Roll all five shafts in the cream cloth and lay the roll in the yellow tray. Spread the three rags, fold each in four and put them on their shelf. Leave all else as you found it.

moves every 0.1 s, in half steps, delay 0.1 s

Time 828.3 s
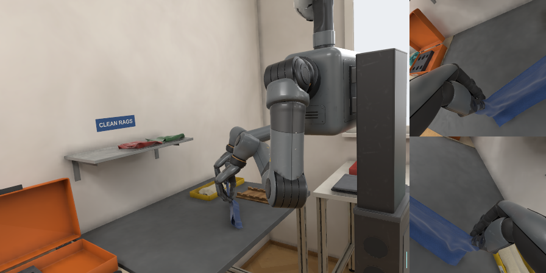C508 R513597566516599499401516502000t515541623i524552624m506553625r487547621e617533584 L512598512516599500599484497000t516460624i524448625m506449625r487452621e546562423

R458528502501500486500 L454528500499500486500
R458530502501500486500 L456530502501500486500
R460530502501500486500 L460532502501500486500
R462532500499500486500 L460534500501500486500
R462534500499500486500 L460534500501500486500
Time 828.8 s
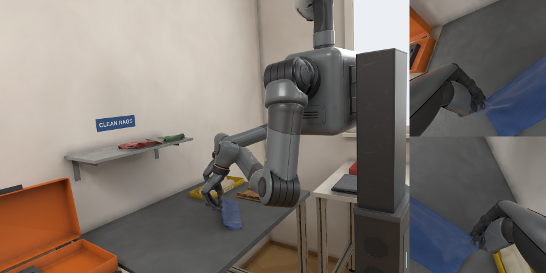C508 R502606566530595499405530502000t515542623i524552624m506553625r487547621e598532577 L501607512530595499595470498000t516460624i524448625m506449625r487452621e541562427

R462534500501500486500 L460532500501500486500
R462532502501500486500 L460534500499500484500e471498513
R464532502501500486500 L462532500501500486500
R466530503501500488500 L466530501501500488500
R472524501500500490500 L472524499500500490500
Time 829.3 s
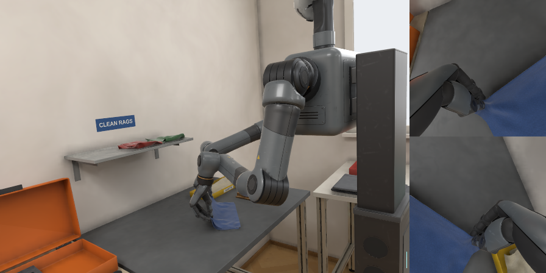C508 R492615566543590498410543501000t515542623i524552625m506553625r487547621e577529561 L491616512543590499590457498000t516460624i524448625m506449625r487452621e535561431

R482516501502502494500 L480516499500500494500
R494506504502502498500 L492508500
L498500502500500500500
hold
hold
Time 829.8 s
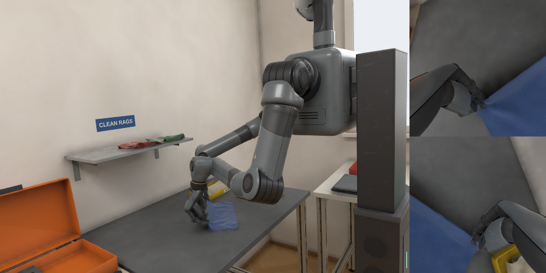C508 R490617566546589499411546502000t515542623i524552625m506553625r487547621e569526550 L489618513546589499589454498000t516460624i524448625m506449625r487452621e533561433

hold
R498500500 L500500498
Rt505526487i499485493m500492495r500502500 Lt504472486i499517492m500508495r500499500
Rt504511495i500496497m500500498r499507500 Lt502487494i500504498m500500498r499493500
Rt502493500i501509500m500509499r499514500 Lt501505499i501492499m500490499r499486500
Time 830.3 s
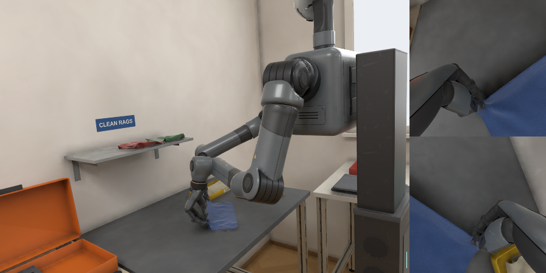C508 R490617566546589499411546502000t515542623i524553624m506554625r487550621e569526549 L489618512546589499589454498000t516460623i524447625m506448625r487450621e533561432

Rt502486501i501512501m500511500 Lt501512500i501487500m500487500
Rt502484501i501511500m500510500r499508499 Lt501514501i501487500m500488500r499493499
Rt500491501i501506500m500505501r499506500 Lt500509501i501493500m500494500r499494500
Rt500498500i500502500m500501500 Lt500503500i500499499m500499500
Li500501500
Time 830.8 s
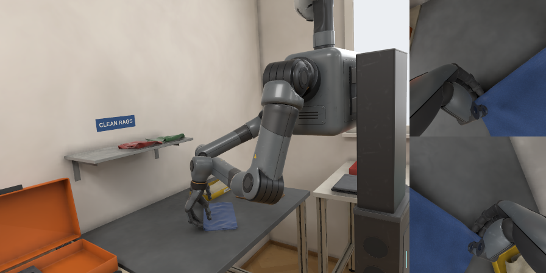C508 R490617566546589499411546502021t517528624i525566625m506566625r486565621e569526549 L489618512546589499589454498021t517472623i525434624m506435625r486435621e533561432

Ri500499500
R500498500
R498496500 L498496500
R496492500 L496492500
R494486498e496488508 L494486500
R492480500e497484514 L492480500
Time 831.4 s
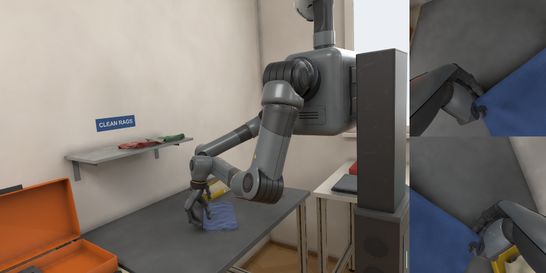C508 R489616566546589499411546502020t517529623i525565625m506565624r486565621e568525550 L488617512546589499589454498021t517472623i525435625m506435625r486435621e533561433

R492482502e498488510 L492482500
hold
R500498500 L500498500
hold
hold
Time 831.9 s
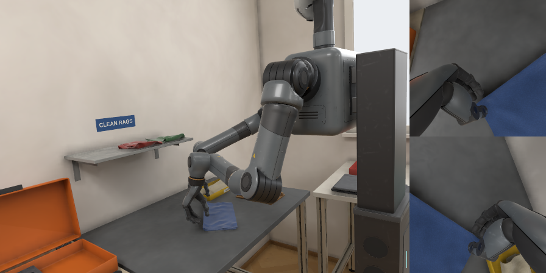C508 R488613566546589499411546502020t517529623i525565625m506565624r486565621e568523552 L487614512546589499589454498021t517472623i525435625m506435625r486435621e532561433

R504496500500502502500t500494500i501506500m500506500r499506500 L500496502500506502500t500506500i501495500m500494500r499494500
R512492499500506508500t500489500i501511500m500511500r499510500 L498492504500514504500t500511500i501489500m500488500r499490500
R524486501501510512500r499510500 L498488508500522508500t500510500i501490500r499490500
R534480499501512516500 L499484512502526510500
R538476496501514520500r500502500 L499480512503528512500
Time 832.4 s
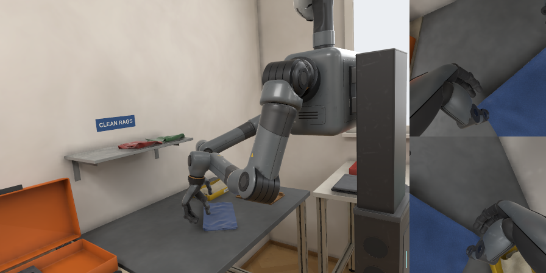C508 R491610566540592497409540508040t517519623i526575625m506576624r485575621e582526569 L486612514542591494590458487041t517482623i526424625m506424625r485425621e530560431

R540476492501516520500 L498480510503530512500r500499500
R541480488503520516500 L496482510504532510500
R539486488503524512500 L496482510504532510500
R537492488502524510500 L497486512506532510500
R534494489502524508500 L501492516506532510500
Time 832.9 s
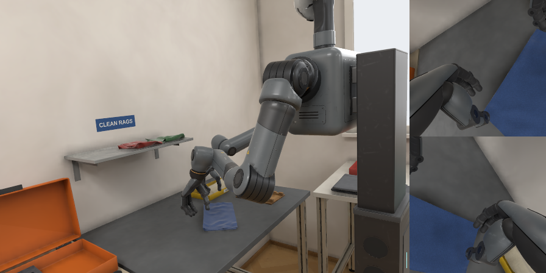C508 R502605564524597494407524526042t517518623i526576625m506576624r485576621e601530581 L485607516528595486586468459043t517483623i526424625m506423625r485423621e526557428

R536494490502526506500 L507498518506530508500
R538494490504526506500 L509500522506532506500
R538494490504526508500 L509502522508532506500
R536494490504526508500 L507502522508532506500
R536494490504524506500 L509500522508532506500
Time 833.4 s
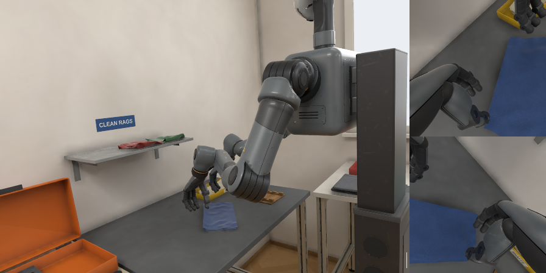C508 R512603562514599492414516549042t517518623i526576625m506576624r485576621e613535581 L486607522517597485571477434043t517483623i526424625m506423625r485423621e522555426

R536494490506524504500 L507500522508532506500
R536496490506526506500e526512495 L507500520508532506500
R537496488506526506500 L507502520508532504500
R536494490506526504500 L507502520508532504500
R538494490506526504500 L507502520508530504500
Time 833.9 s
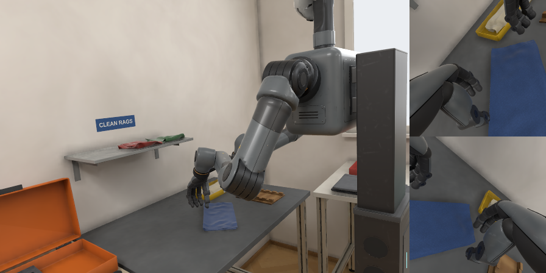C508 R522601559505600495430508571042t517518623i526576625m506576624r485576621e621539579 L488607529506599488546487412043t517483623i526424625m506423625r485423621e518553426

R537494488506524504500 L507502520510530502500
R537496488508524504500 L507502520510532502500
R533496485508526504500 L507502522510532502500
R529498483506526502500 L507502522510532502500
R523500479502526500500 L507504520508532500500
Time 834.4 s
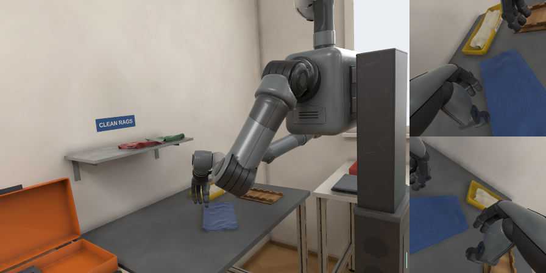C508 R531600556500600499447501585042t517518623i526576625m506576624r485576621e626545575 L490608534501600495520495402043t517483623i526424625m506423625r485423621e513550426

R519504475500526500500e491520478 L505510520508530500500
R515506477500524500500 L507538520506524500500
R513504481502520500500 L507560520504514498500
R509502486500516498500 L505558512502506498500
R506502490500510498500 L504542504500502500500
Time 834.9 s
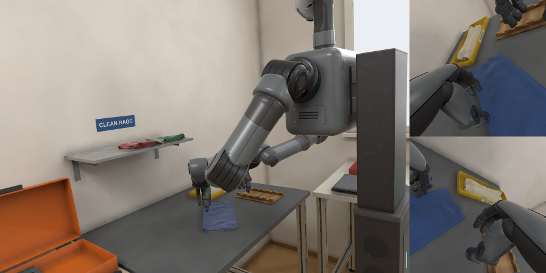C508 R536601550500600500468500595042t517518623i526576625m506576624r485576621e624550569 L491618540501600500499500400043t517483623i526424625m506423625r485423621e510549432

R504502494500506500500 L502520500
hold
L500500500
hold
L500502500
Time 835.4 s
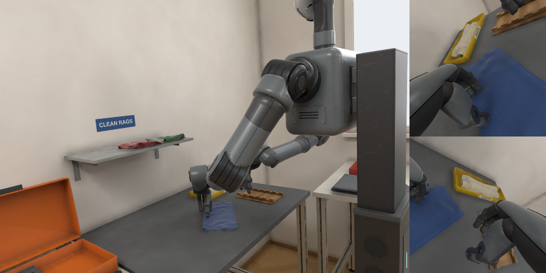C508 R536601549500600500471500596042t517518623i526576625m506576624r485576621e624550568 L491621540500600500498500400043t517483623i526424625m506423625r485423621e511550433

L500506500
L500512498
L500512500
L500512500
Li500499500
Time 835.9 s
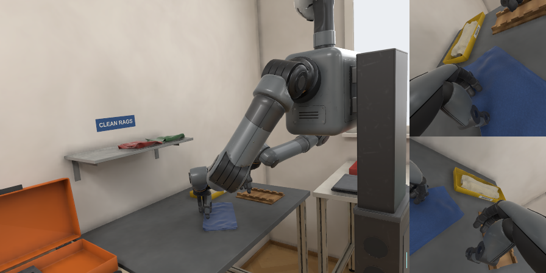C508 R536601549500600500471500596042t517518623i526576625m506576624r485576621e624550568 L491623540500600500498500400044t517484623i526424625m506424624r485423621e511550434

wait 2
L500510498i500498500
Lm500499501
hold
Lt500499501i500498500m500498501
hold
Lm500498500
Lm500498500
hold
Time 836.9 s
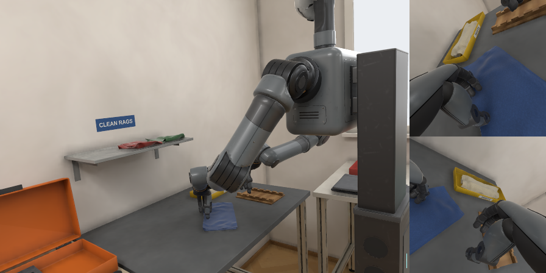C508 R536601549500600500471500596042t517518623i526576625m506576624r485576621e624550568 L491623540500600500498500400045t517484624i526422625m506423624r485423621e511550434

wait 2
Lt500499499
L500510498
L500508498
Lt500497500i500502500m500502500r500503500
L500508498t500495500i500504500m500504500r500505500
Li500505500m500505500r500505500
L500510498i500504500m500504500r500505500
Lt500496500i500504500m500504500r500505500
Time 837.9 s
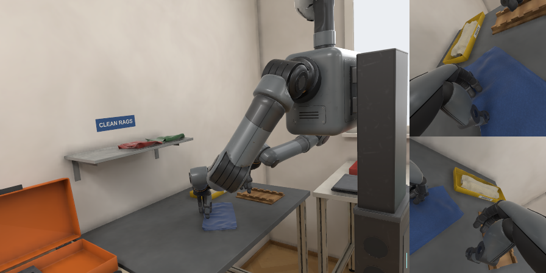C508 R536601549500600500471500596042t517518623i526576625m506576624r485576621e624550568 L491623540500600500498500400038t517481623i526426624m506428624r485429621e511550434

Li500504500m500504500r500505500
Lt500496500i500504500m500504500r500505500
Lt500495500i500504500m500504500r500505500
Li500504500m500504500r500505500
L500508498t501495500i500504500m500504500r500505500
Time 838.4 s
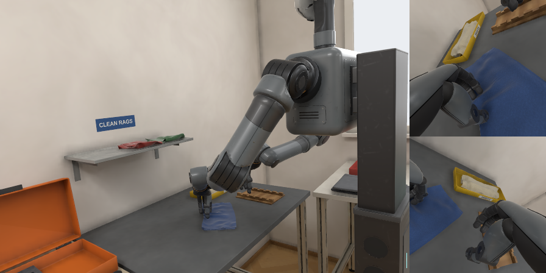C508 R536601549500600500471500596042t517518623i526576625m506576624r485576621e624550568 L491623540500600500498500400030t516479624i525432625m506434624r486437621e511550434

Lt501494500i500504500m500504500r500506500
Lt501494500i500505500m500504500r501506500
L500510496t500494500i500505500m500504500r501506500
Lt500494500i500505500m500504500r501506500
Lt500494500i499505500m500504500r501506500
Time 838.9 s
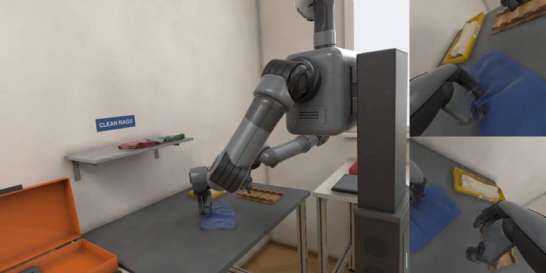C508 R536601549500600500471500596042t517518623i526576625m506576624r485576621e624550568 L492623540500600500498500400017t516473624i525437625m506440624r487446621e511550434

L498510498t501494500i499506500m500505500r501506500
Lt500494500i499506500m500505500
Lt500494500i499506500m500505500
Lt500493500i499507500m500505500
L500510496t500497499i499508499m500506500
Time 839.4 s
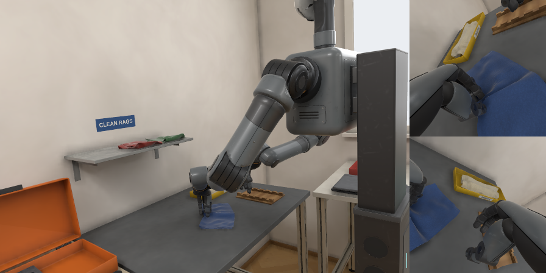C508 R536601549500600500471500596042t517518623i526576625m506576624r485576621e624550568 L491622541500600500498500400005t516467625i524445626m506446625r487452621e511550434

Li499508498m500506499
L498510496t501490498m500502499
Lt503477493i499511496m500504497
R498500500 L498510494t504466487i499517492m500507495
Lt505464484i498519491m500509495
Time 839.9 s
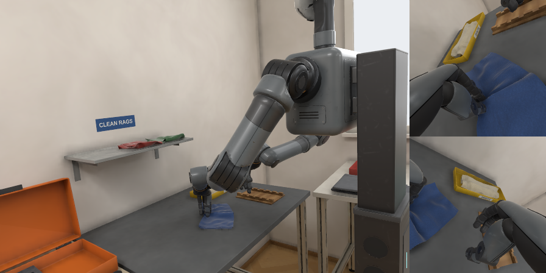C508 R536601549500600500471500596042t517518623i526576625m506576624r485576621e624550568 L492623540500600500498500400001t515466624i524449625m506448625r487452621e511550433

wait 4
Li498520491m500511495
hold
hold
Lt506465484
hold
Lm500511494
hold
hold
hold
R496502500 L498506498494500500500
R492504498500502500500 L498502500488500499500
R488508495500506500500 L498498502480500497500
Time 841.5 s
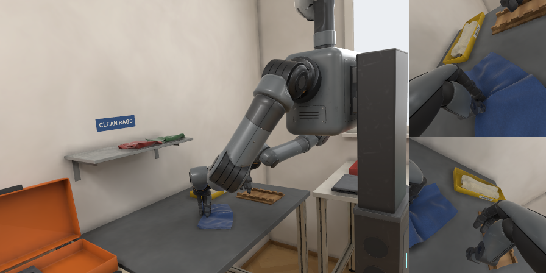C508 R536601549500600500472500596042t517518623i526576625m506576624r485576621e623551567 L491622540500600496498496400000t515465624i524449625m506447625r487452621e511550435

R486508493500506500500 L498494502476500497500
R486510491500508500500 L498492504472500497500
R484512491500508500500 L498494504470498495500
R482514491500510500500 L500496504470498495500
R478514489500512500500 L498498504472500497500
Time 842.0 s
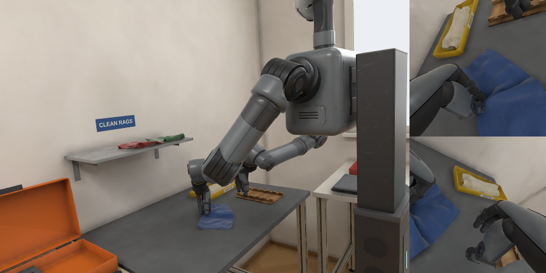C508 R531604547500600500479500598042t517518623i526576625m506576624r485576621e618553563 L491621540505596471499471404000t515465624i524449625m506447625r487452621e506547446

R475516487500512500500 L498498506472500497500
R475518487500512500500 L498498504470498497500
R475520487500512500500e465502476 L498498504472498497500
R473520485500512500500e463500476 L500498504476498497500
R473518485500510500500 L500498502482498497500
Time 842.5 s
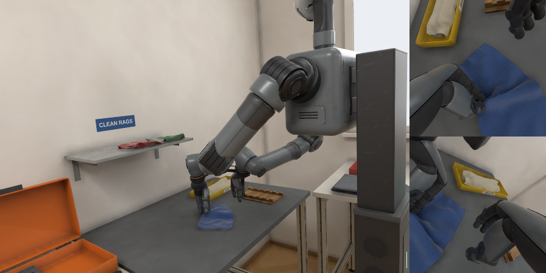C508 R525609544501600500490500599042t517518623i526576625m506576624r485576621e608554556 L491620540508586449499449414000t515465624i524449625m506447625r487452621e505544461

R473518485500510500500 L498498502488500499500
R471518485500510502500 L500500500
R471518487500510502500
R474518489500508500500
R478518489500506500500
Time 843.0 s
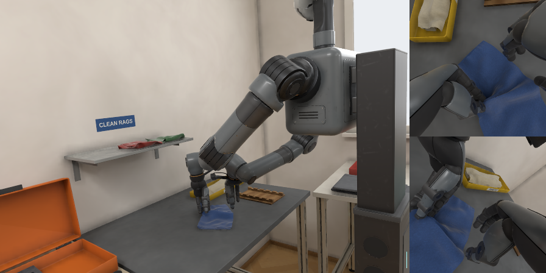C508 R517614540500600500499500600042t517518623i526576625m506576624r485576621e599554548 L491620540509582443499443418000t515465624i524449625m506447625r487452621e505543464

R482518493
R486518495500502500500
R490516498
R494514500
R496512502
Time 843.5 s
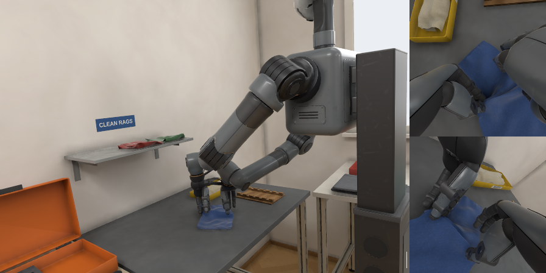C508 R513619538501600500502500600042t517518623i526576625m506576624r485576621e595553544 L491620540509582443499443418000t515465624i524449625m506447625r487452621e505543464

R498508500
hold
hold
R500500500
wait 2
R498504496
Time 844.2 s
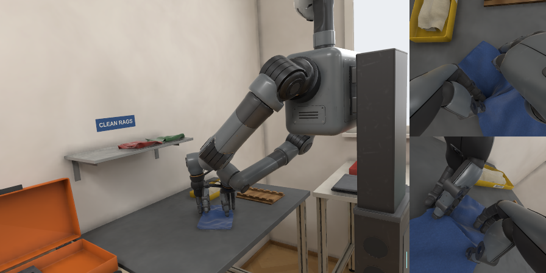C508 R512620538501600500502500600042t517518623i526576625m506576624r485576621e595553543 L491620540509582443499443418000t515465624i524449625m506447625r487452621e505543464

R498510494
R498512496
R500514498
R502514500
R502512500500500500500
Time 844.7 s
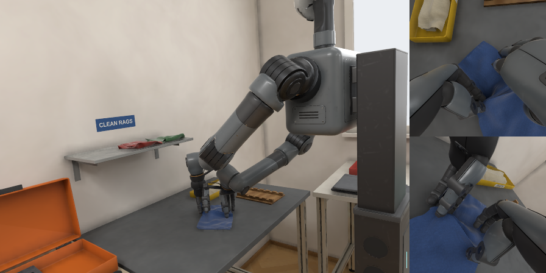C508 R512622537500600500502500600042t517518623i526576625m506576624r485576621e594553542 L491620540509582443499443418000t515465624i524449625m506447625r487452621e505543464

R502510500
Rt500499501
Ri500499500m500499501 L498500500
R502508500t500498501
hold
hold
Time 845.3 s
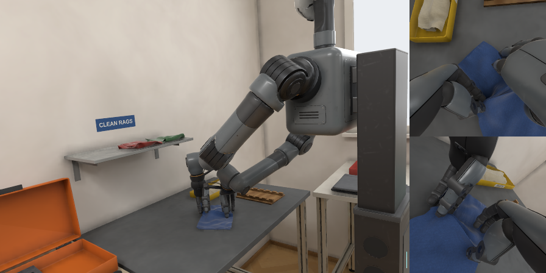C508 R512622537500600500502500600041t516519624i526576625m506576625r485576621e594553542 L491620540509582443499443418000t515465624i524449625m506447625r487452621e505543464

Rt501497500
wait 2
R502508500
Rt500502500i500497500m500497500r500497500
Rt500505500i500495500m500495500r500495500
Rm500495500r500495500
R502508502t500505500i500495500m500495500r500495500
Rt500505500i500495500m500495500r500495500
